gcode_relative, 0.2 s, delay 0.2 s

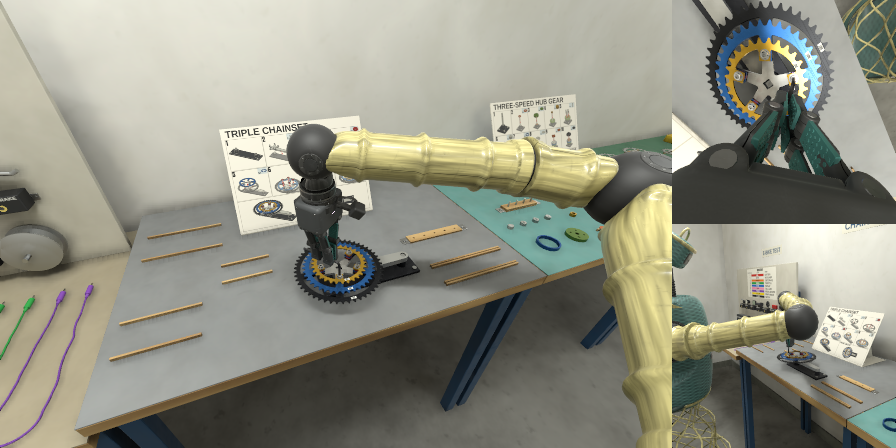R 599 56 970, 8 -4 -100, -88 48 -9, 5. Base. Camera 138 5 1384, 81 5 -59, 6 -100 0

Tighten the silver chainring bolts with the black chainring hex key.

G91 G1 X0.2 Y0.6 Z-1.3 A0.0 B0.0 C0.0 S0.0
